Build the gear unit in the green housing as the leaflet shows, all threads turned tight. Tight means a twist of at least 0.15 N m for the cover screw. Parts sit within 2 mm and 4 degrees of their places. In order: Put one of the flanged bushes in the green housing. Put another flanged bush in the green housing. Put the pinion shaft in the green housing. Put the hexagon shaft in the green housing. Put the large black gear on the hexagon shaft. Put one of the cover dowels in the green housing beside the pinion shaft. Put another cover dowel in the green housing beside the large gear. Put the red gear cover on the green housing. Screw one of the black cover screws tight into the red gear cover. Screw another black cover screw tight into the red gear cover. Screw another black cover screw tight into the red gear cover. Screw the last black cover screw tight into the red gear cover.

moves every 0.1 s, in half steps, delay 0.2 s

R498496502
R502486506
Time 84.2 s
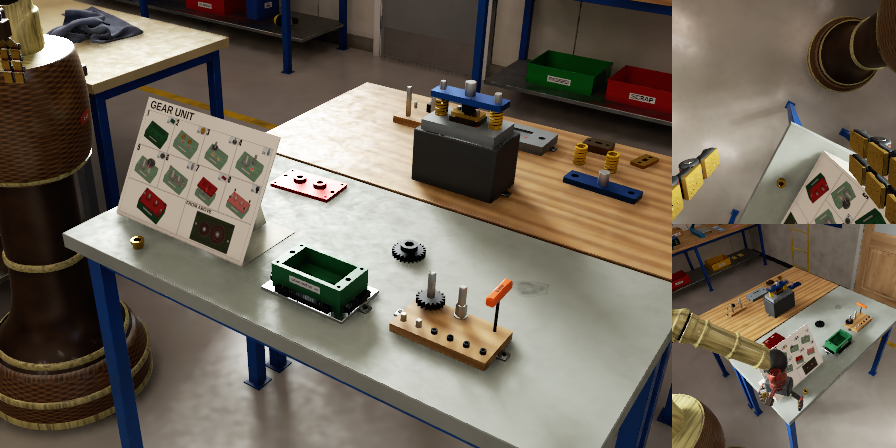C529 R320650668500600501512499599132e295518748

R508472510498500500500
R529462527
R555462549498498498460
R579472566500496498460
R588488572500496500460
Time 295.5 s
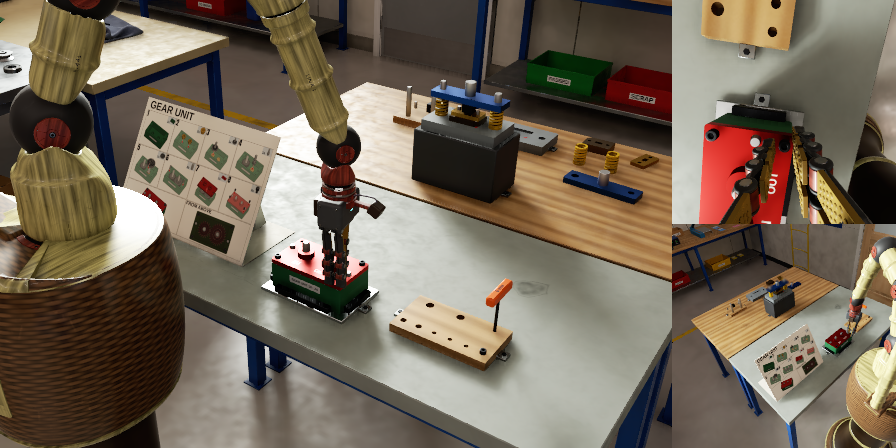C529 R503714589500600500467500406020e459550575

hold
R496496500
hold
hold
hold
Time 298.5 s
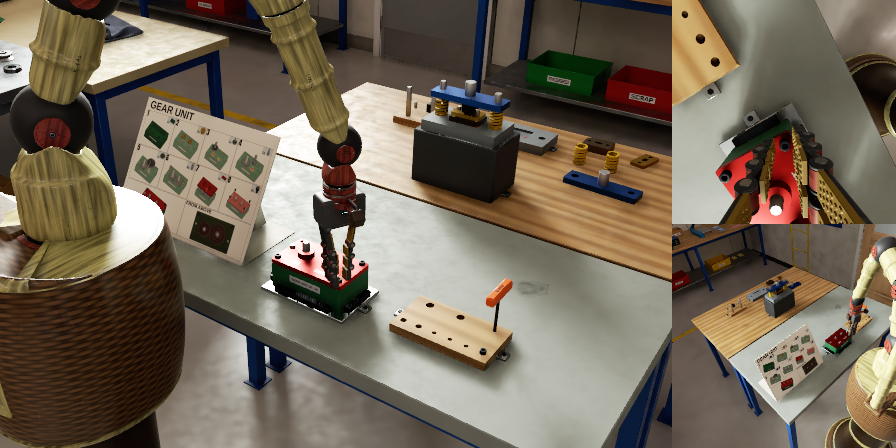C529 R503714589500600500416500446020e459550575

R498500500500384500480
R498500500500420500500
R498498500500470498500
R496498500500536500500
R496496500500590500500
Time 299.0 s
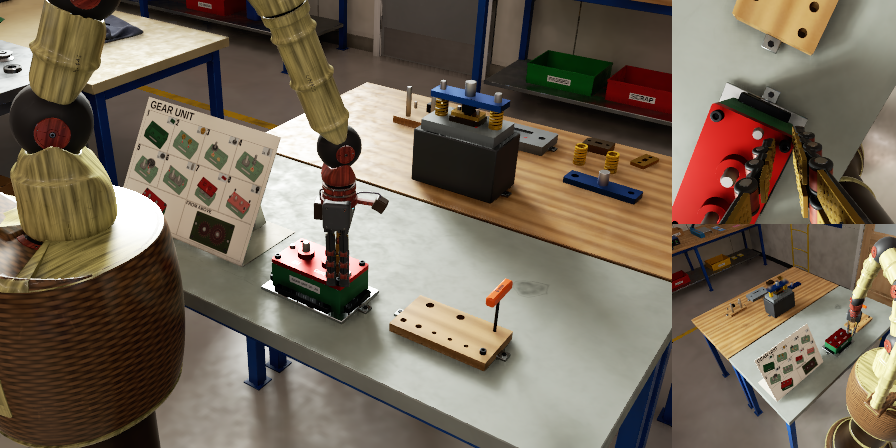C529 R503714589500600500487500401019e459550575

R498496500500618500500
R498496500500624500500
R498496500502624500500
R496496500502624500500
R496496500500624500500
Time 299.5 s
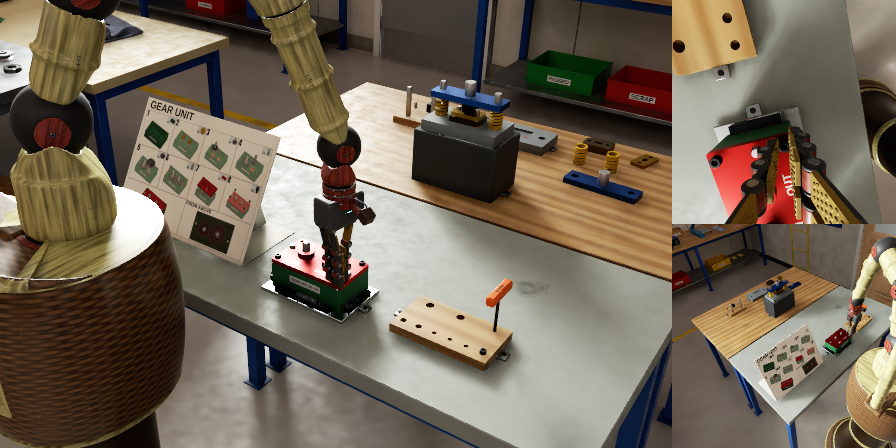C529 R503714589500600500419499441010e459550575

R496496500500624500500
R496496500500624500500
R496496500502624500510
R496496500502624500509
R496496500502616500500
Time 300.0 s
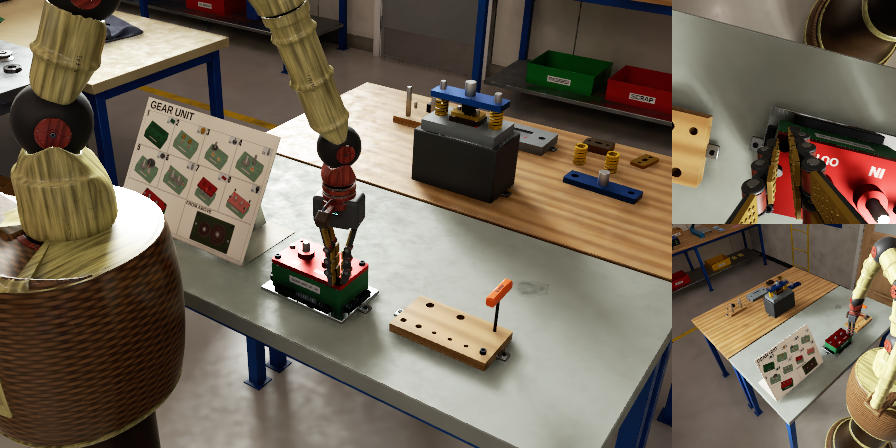C529 R503714589500600499410500543010e459550575

R496496500500576500500
R496496500500532500500
hold
hold
hold
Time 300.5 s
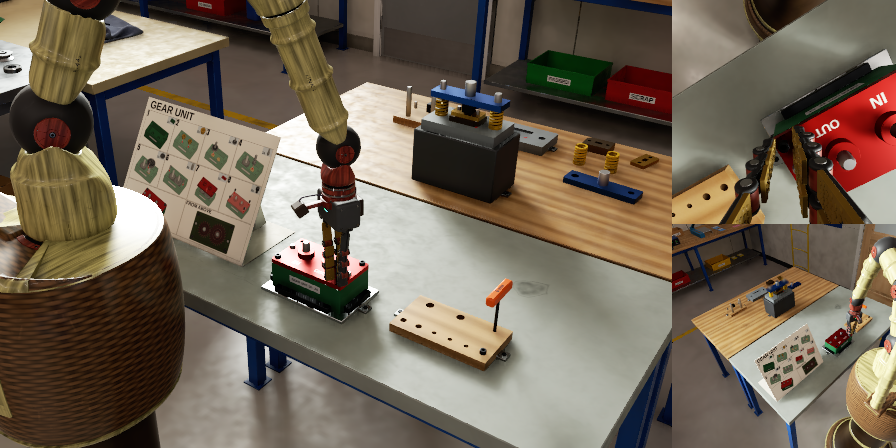C529 R503714589500600500456500590019e459550575

hold
hold
R496494500500452500500
R496492500500406500500
R498494500500380500500
R498496500500378498500
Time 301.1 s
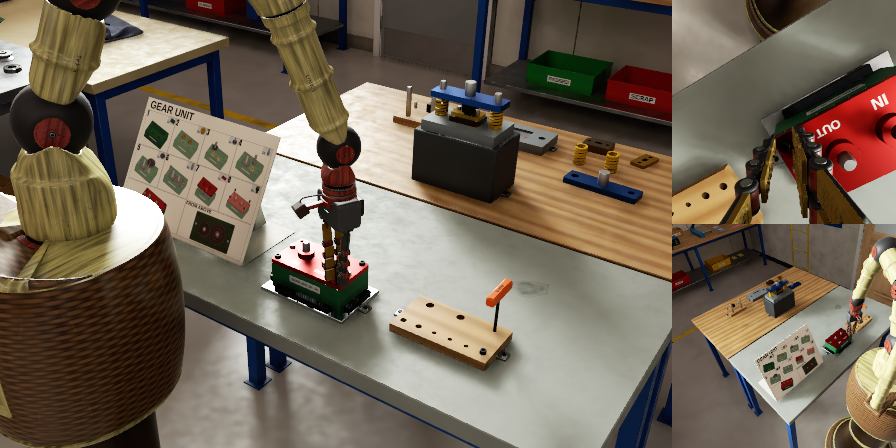C529 R503714589500600500447500585019e459550575

R498496502500378498500
R498496502498378500500
R498496500498378500500
R498496500500378500500
R496496500500378500500
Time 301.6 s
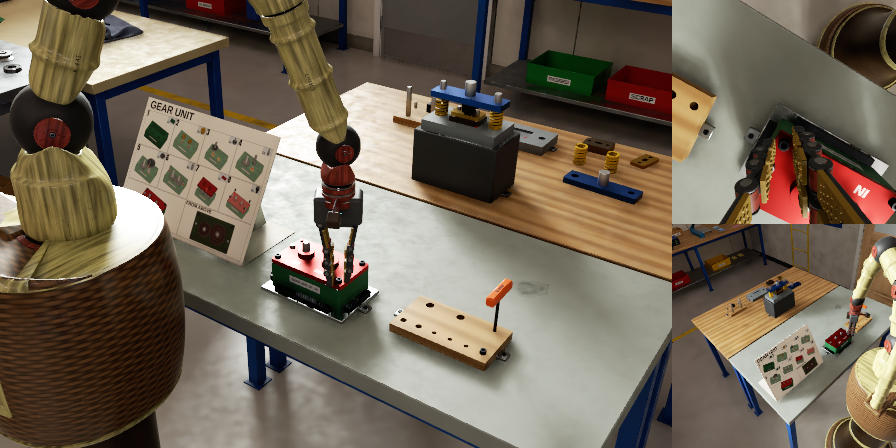C529 R503714589500600500400500496019e459550575

R496496500500378498500
R496500500500378498500
R496500500500386500481
R498500500498420500500
R498498500500468500500
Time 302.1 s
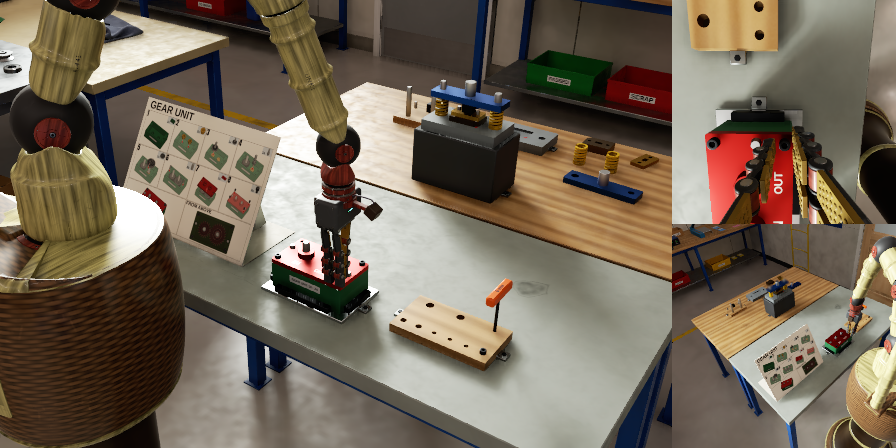C529 R503714589500600500454500411019e459550575

R496498500500536500500
R496496498500590500500
R496496500500616500500
R496496500502622500500
R496496500502622500500
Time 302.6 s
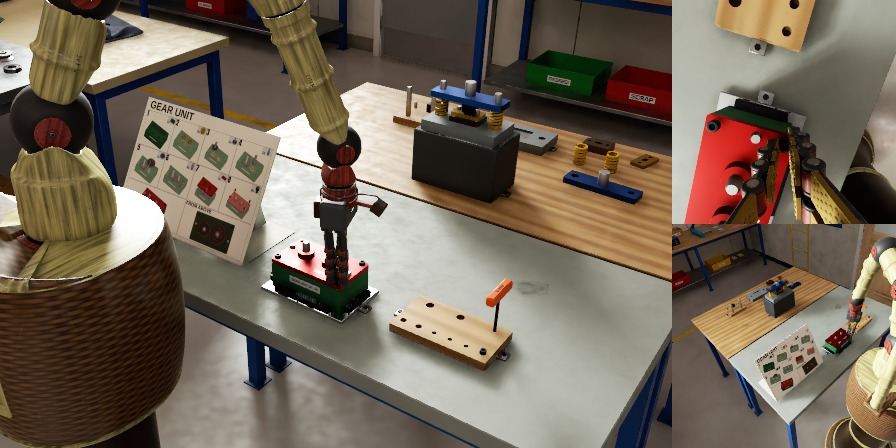C529 R503714589500600500461500408010e459550575

R496496500500624500500
R496496500500622500500
R496496500500622500500
R496496500502622500500
R496496500502622500500
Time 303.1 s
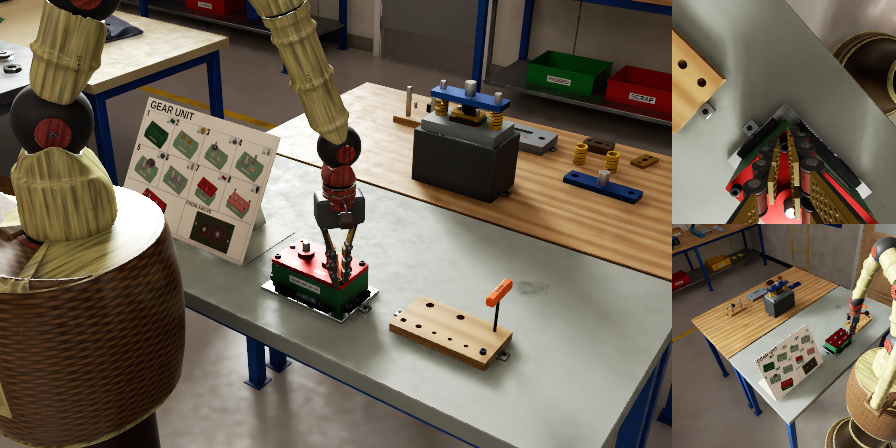C529 R503714589500600500401500489008e459550575

R496496500502622500500
R496496502502614500510
R496496502500580500500
R496496502500530500500
R496494502500464500500
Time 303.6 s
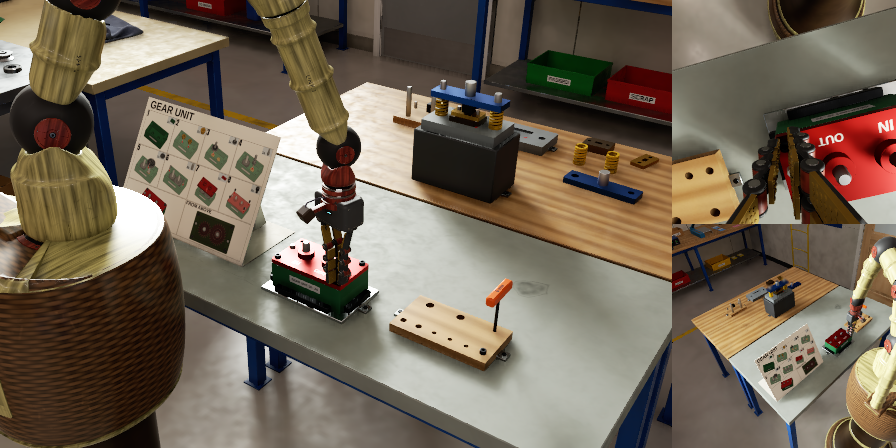C529 R503714589500600500441500580008e459550575

R496492502500410500500
R496492502500380500500
R498494500500374500500
R500496498500376500500
R500498498500376500500
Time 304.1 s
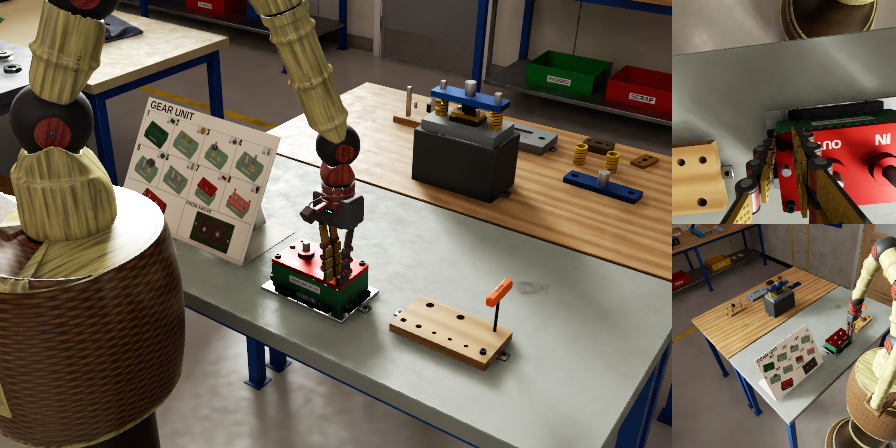C529 R503714589500600500417500556019e459550575

R498498500500376500500
R496498500500376500500
R496498502500376498500
R496500500500376498481
R496498500498376498500
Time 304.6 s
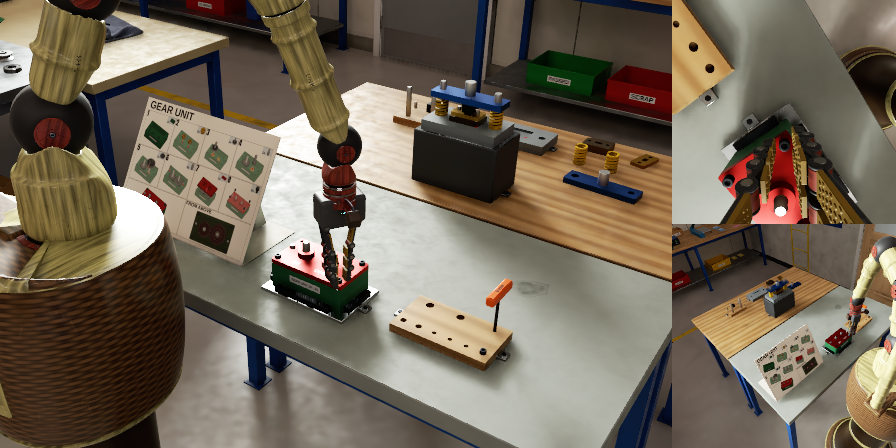C529 R503714589499600500412499453019e459550575

R496498500498384500500
R498496500500424500500
hold
hold
hold
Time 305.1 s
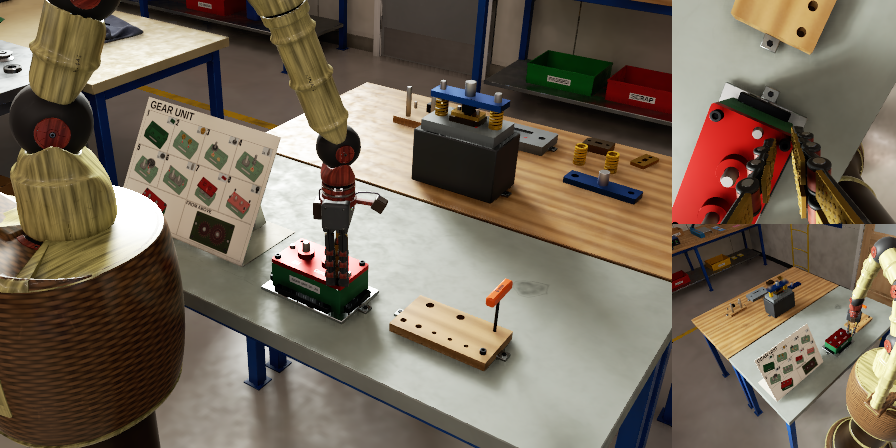C529 R503714589500600500488500401015e459550575

hold
hold
R496496500500546500500
R496496500500594500500
R496496500500620500500
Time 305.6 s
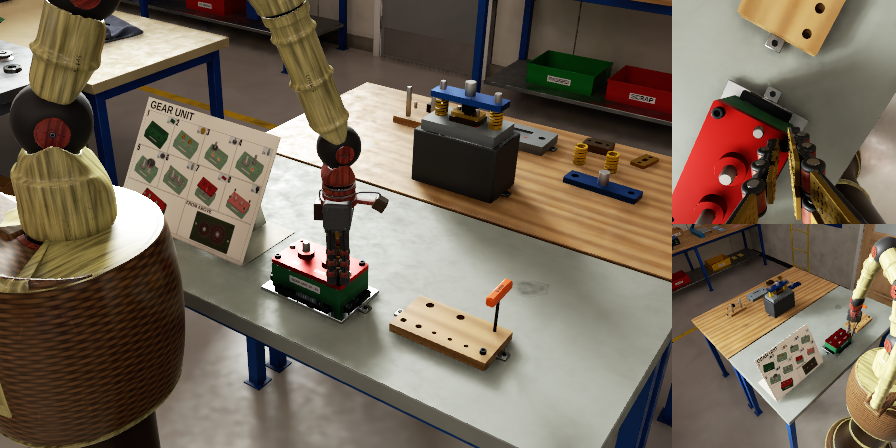C529 R503714589500600500489500401010e459550575

R496496500500622500500
R496496500500622500500
R496496500502622500500
R496496500502622500500
R496496500502622500500
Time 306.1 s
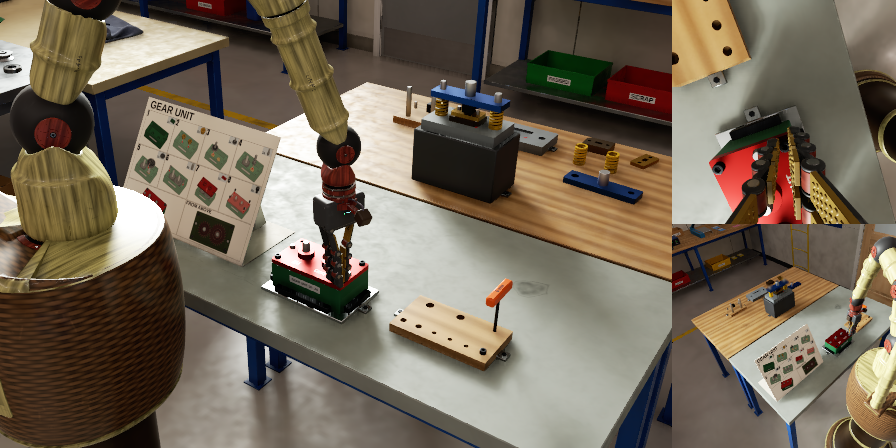C529 R503714589500600500414500449009e459550575

R496496500502622500500
R496496500502622500500
R496496500502622500500
R496496500502614500510
R496496502502578500500
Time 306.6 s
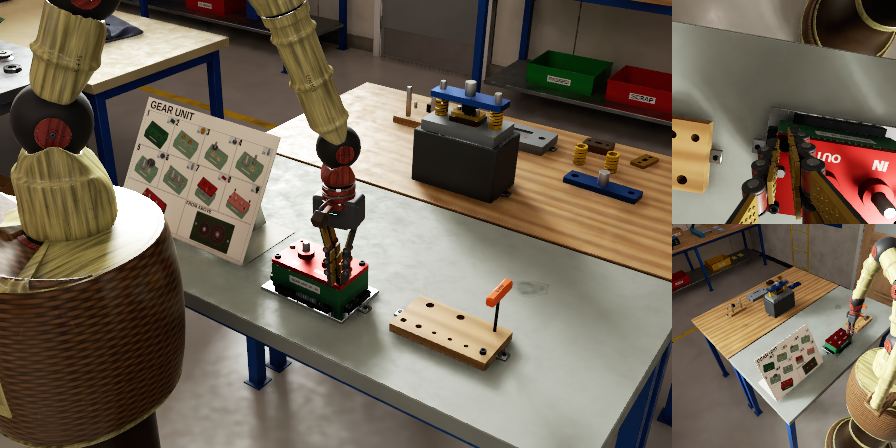C529 R503714589500600500414500550009e459550575

R496496502502532500500
R496494502500466500500
R496492502500412500500
R498492500500382500500
R498494498500378500500
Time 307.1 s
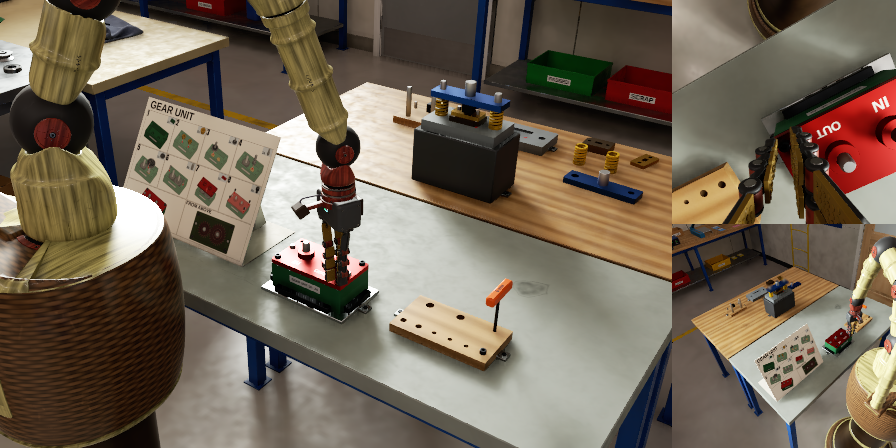C529 R503714589500600500446500584018e459550575

R498498498500378500500
R498498500500378500500
R498496502498378500500
R498496502498378498500
R496496500500378498500
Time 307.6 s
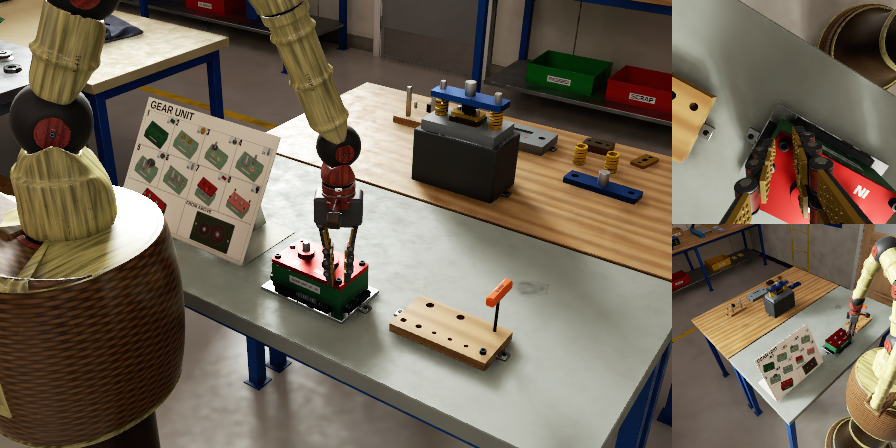C529 R503714589500600500400500496020e459550575

R496498500500378500500
R496498500500378500500
R498500500498384500480
R498500500500420500500
R498498500500470500500
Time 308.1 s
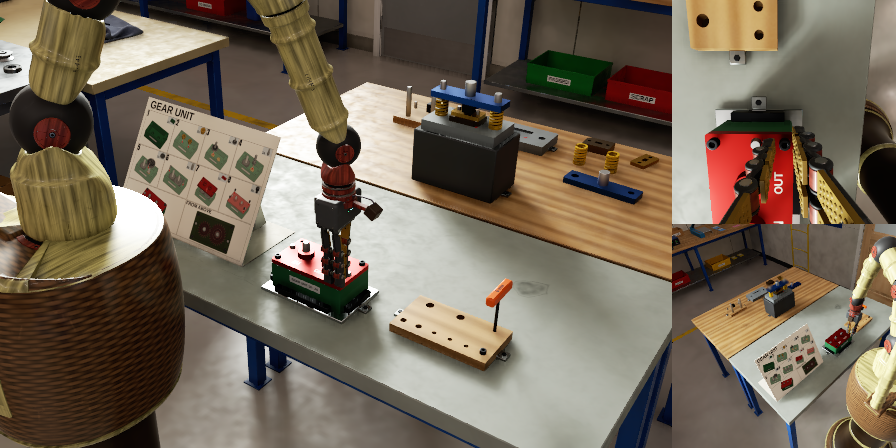C529 R503714589500600500454500411020e459550575

R496496500500536500500
R496496498500590498500
R496496500500618498500
R496496500502624500500
R496496500502624500500
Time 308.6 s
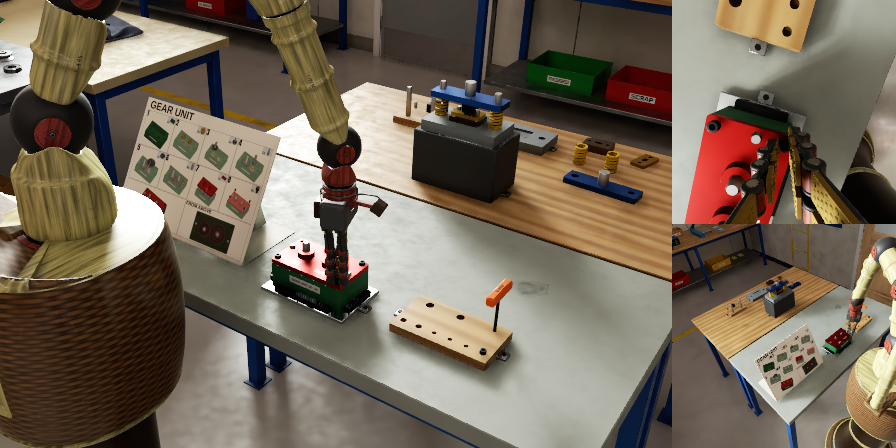C529 R503714589500600500461500408011e459550575

R496496500502626500500
R496496500500624500500
R496496500502624502500
R496496500502624502500
R496496500502624500510
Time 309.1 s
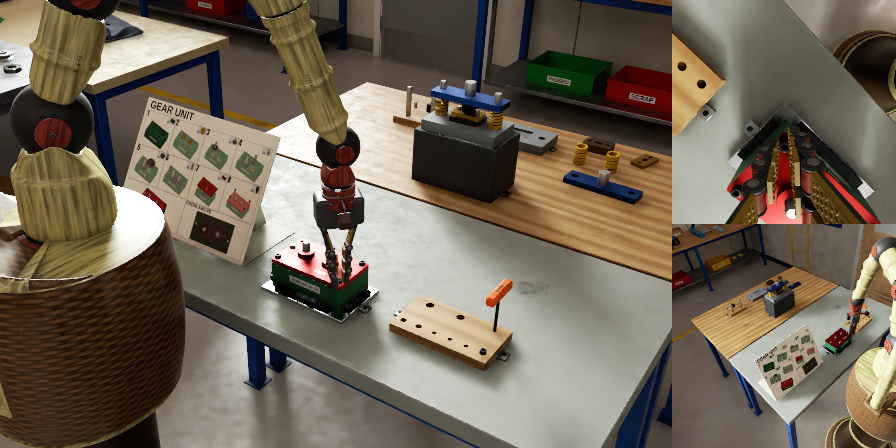C529 R503714589501600500400500491010e459550575

R496496500500624500509
R496496500500616500500
R496496502502578500500
R496496502502534500500
hold
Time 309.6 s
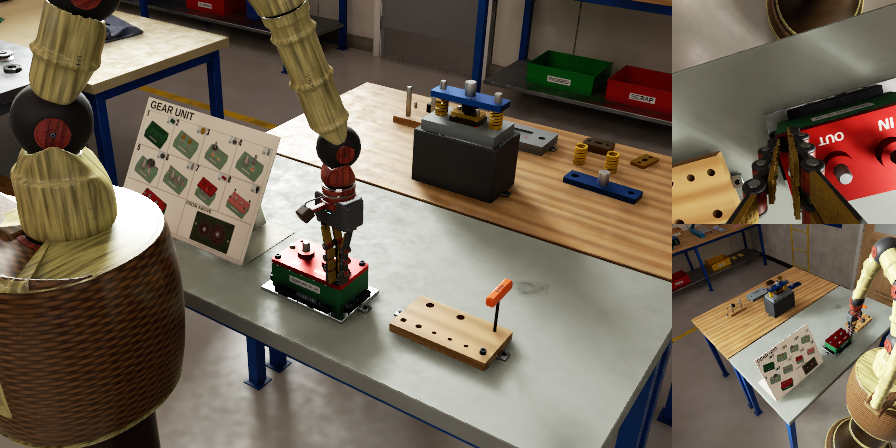C529 R503714589500600499443501582009e459550575

hold
hold
hold
hold
R496494500500454500500
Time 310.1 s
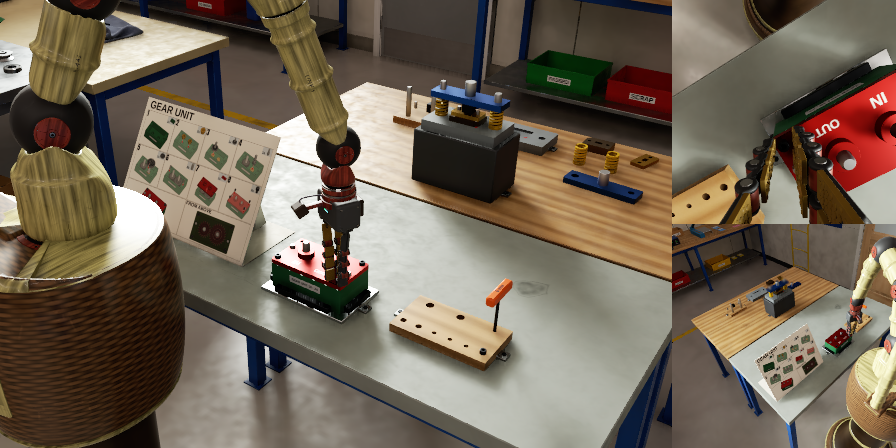C529 R503714589500600500456500590019e459550575

R498492500500406500500
R498492500498380500500
R498496500498378498500
R498496502500378498500
R498496500500378500500
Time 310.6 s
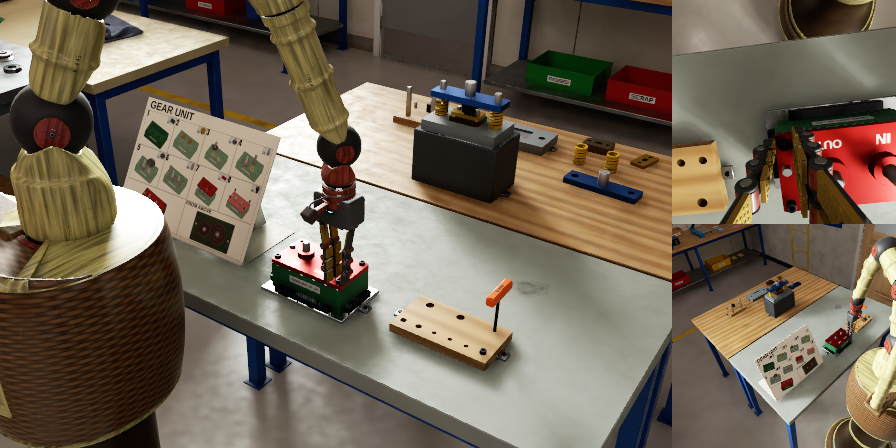C529 R503714589500600500417500556019e459550575

R498496500500378500500
R496498500498378500500
R496498500498378498500
R496496500500378498500
R496498500500378500500
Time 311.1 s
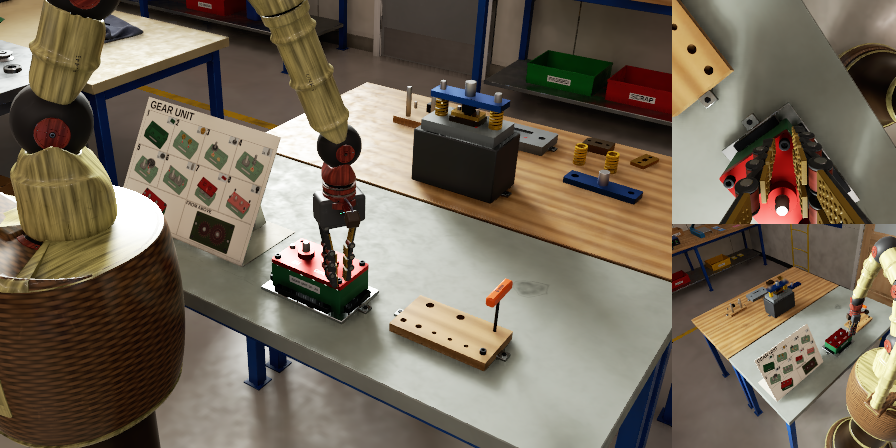C529 R503714589500600500410500456019e459550575

R498500500500384500481
R498500500500420500500
R498498500500470500500
R496498500500536500500
R496498500500586500500
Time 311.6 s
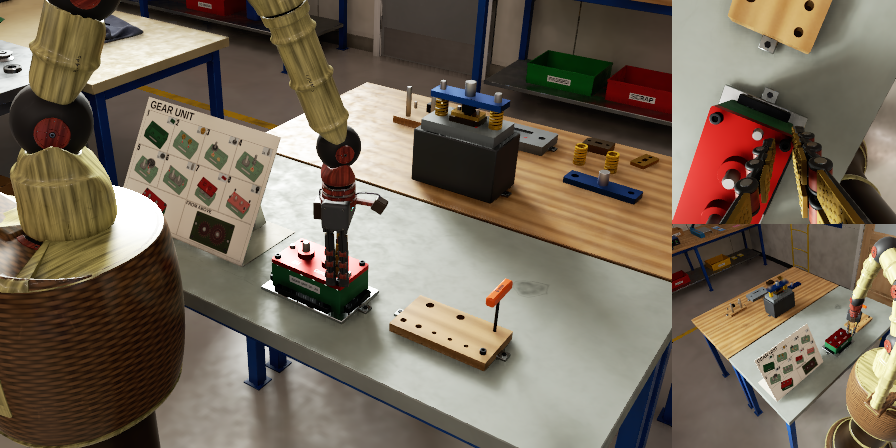C529 R503714589500600500485500401019e459550575

R498496500500616500500
R496496500500622500500
R494496500500624500500
R494496502502624500500
R494496504502624500500
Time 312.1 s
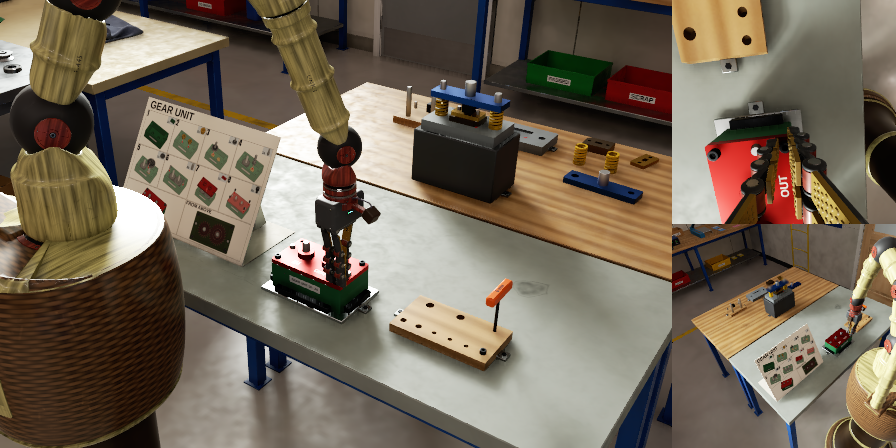C529 R503714589500600500427500431011e459550575

R496496504502624500500
R496496504502624500500
R498496504502624500500
R496496502502622500500
R498496504502616500500
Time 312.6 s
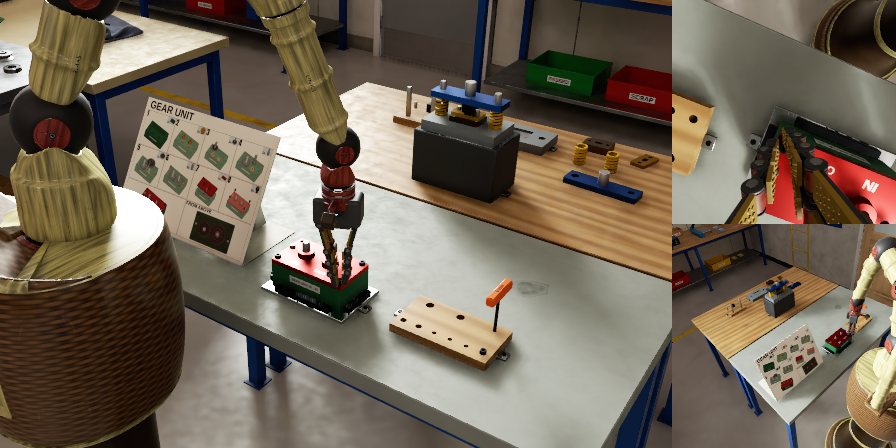C529 R503714588500600500404500529011e459550575

R498496504502582500500
R500496502502546500500
hold
hold
hold
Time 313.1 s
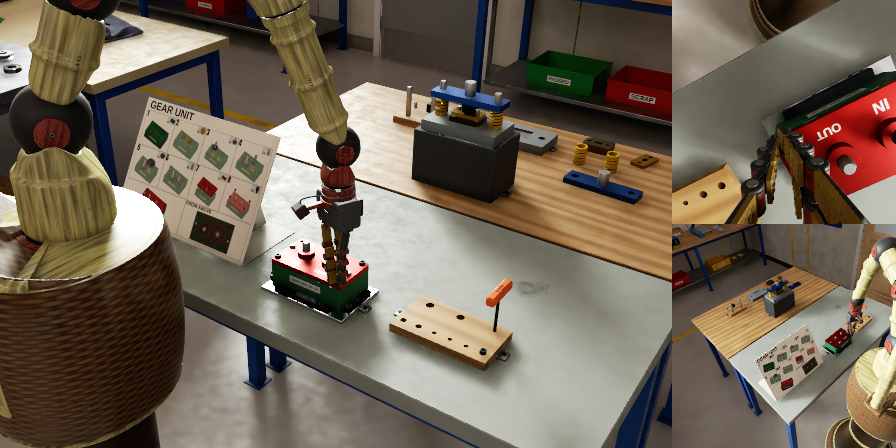C529 R503714589500600499453500588010e459550575

hold
hold
R498496502500500500510
R498496502500500500509
hold
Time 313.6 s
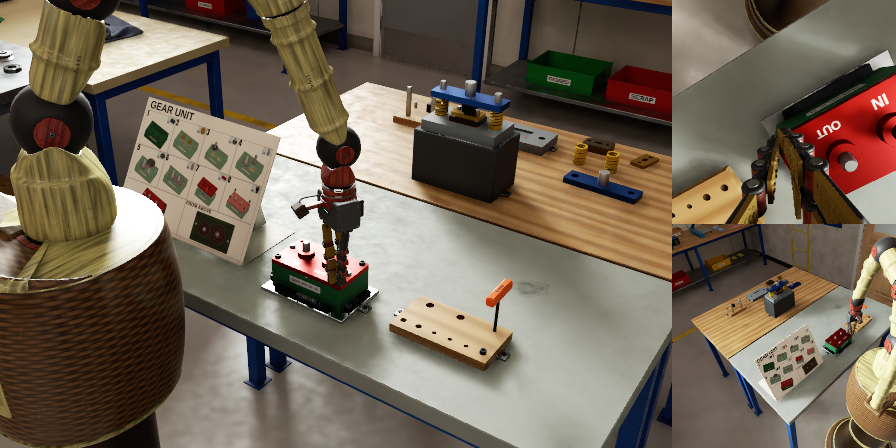C529 R503714589500600500455500589010e459550575

hold
hold
hold
hold
hold
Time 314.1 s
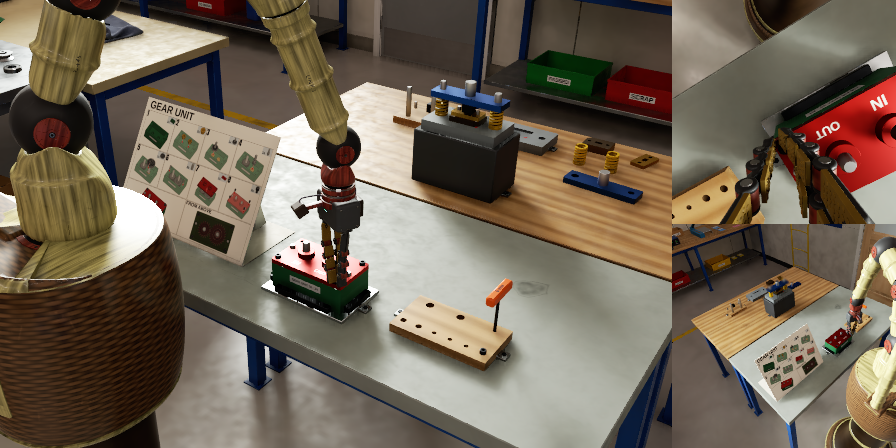C529 R502714589499600499455500589019e459550575

R500488500
R500480500
R500476502
R496478502
R496484500
hold
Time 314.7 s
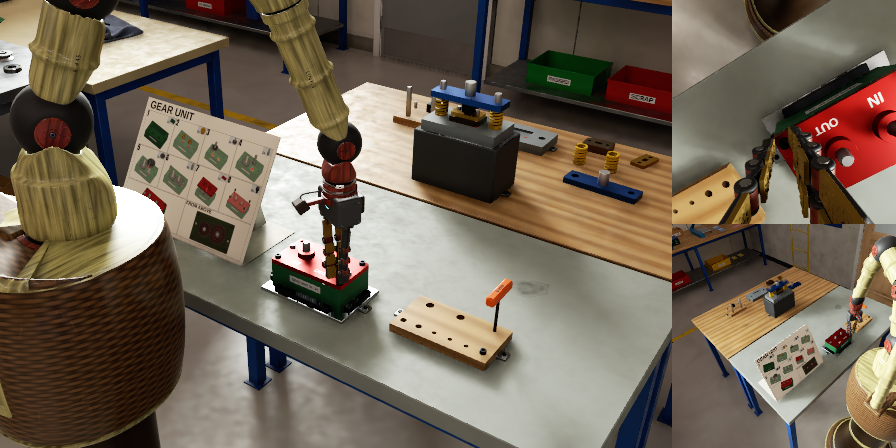C529 R503712589499600500455500589021e458549575

hold
hold
hold
R496498500500492500500
R496498500500480498500
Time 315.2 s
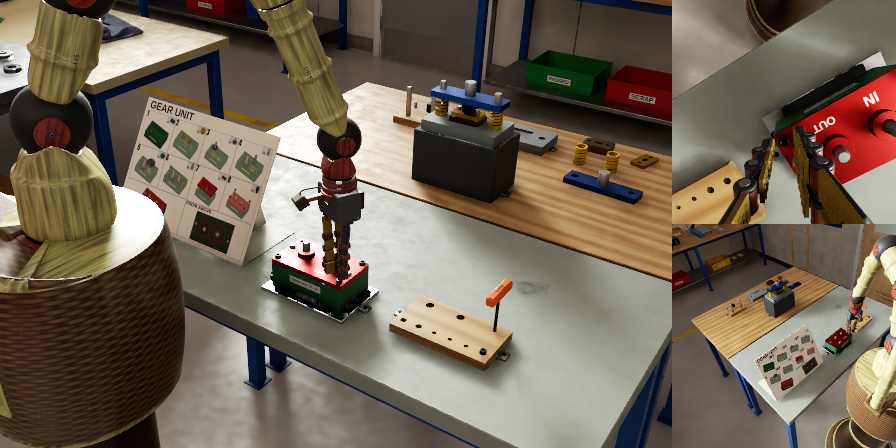C529 R503710589500600500455500589021e457547574

R498500498500460498500
R498502498500446500500
R498504498500440500500
R500506500500444500500
R500506500500454500500
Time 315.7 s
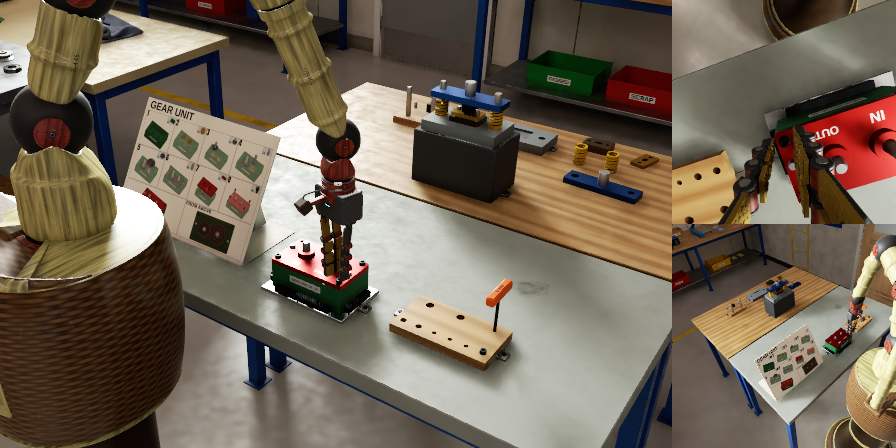C529 R503711589500600500435500576021e457548574

R498508500500466500500
R496506500500478498500
R496504500
R498500500500496500500
R498500500500498500479
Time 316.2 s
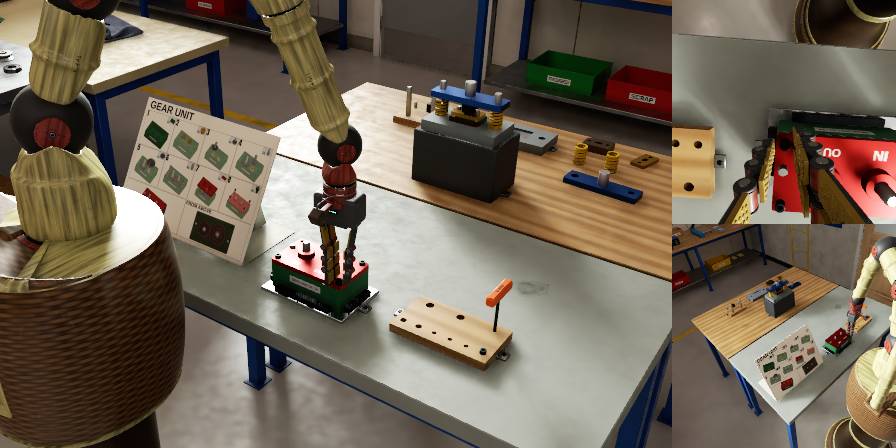C529 R503714589500600500412500548021e459550575

R498500500500500500500
R496498500
hold
hold
hold
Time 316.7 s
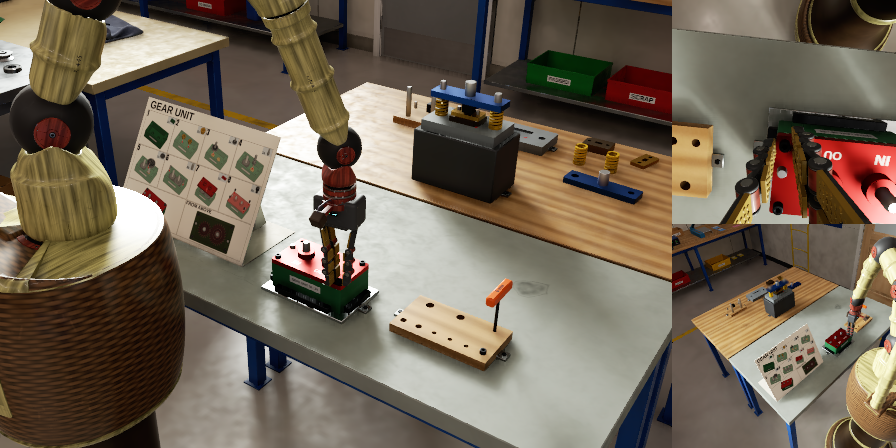C529 R503714589500600500411500546015e459550575

hold
hold
hold
R498496500500506500500
R498496500500514500500
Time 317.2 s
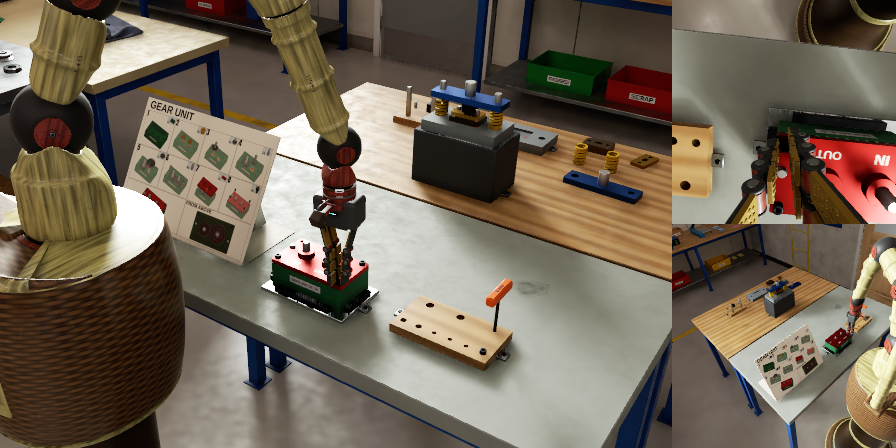C529 R503714589500600500411500546010e459550575

R498496500500524500500
R496496500500532500500
R496496500502536500500
R496496500502538500500
R496496500500538500500
